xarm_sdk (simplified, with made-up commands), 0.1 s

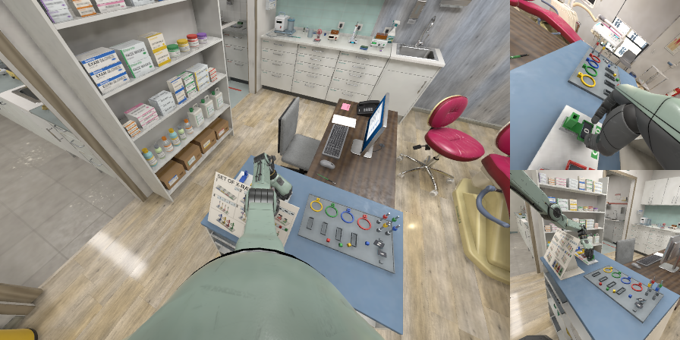R 662 -135 56, 2 -2 -100, -54 -84 1, 12, tips 19 34 149, 21 79 150, 8 52 90, -13 48 80. Base. Camera 107 2 943, 64 2 -77, 3 -100 0
arm.set_servo_cartesian([662.0, -135.1, 55.7, 179.6, -1.7, -32.7])
arm.set_gripper_position(90)
arm.move_thumb(19.5, 34.1, 148.7)
arm.move_index(20.9, 78.7, 150.2)
arm.move_middle(8.0, 52.3, 89.7)
arm.move_ring(-13.3, 48.2, 79.6)
base.move(0.0, 0.0, 0.0)

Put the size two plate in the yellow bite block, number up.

arm.set_servo_cartesian([661.9, -135.1, 64.7, 179.6, -1.7, -32.7])
arm.set_gripper_position(89)
arm.move_thumb(19.6, 34.0, 148.8)
arm.move_index(20.8, 78.2, 150.3)
arm.move_middle(8.0, 52.1, 89.6)
arm.move_ring(-13.3, 48.4, 79.4)
base.move(0.1, 0.0, 0.0)
